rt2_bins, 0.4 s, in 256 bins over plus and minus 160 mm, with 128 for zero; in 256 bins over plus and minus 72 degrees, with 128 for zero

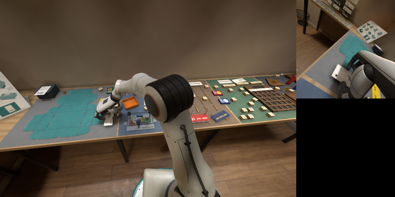R 476 455 779, -1 0 -100, -15 99 0, 29, tips 23 32 158, 23 101 158, 9 63 90, -14 60 80, -31 59 72. Base. Camera 24 161 1433, 72 2 -69, 3 -100 0

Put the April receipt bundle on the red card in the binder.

0 128 128 185 128 128 128 227 128 128 128 128 128 128 128 128 128 128 128 128 128 128 128 128 128 128
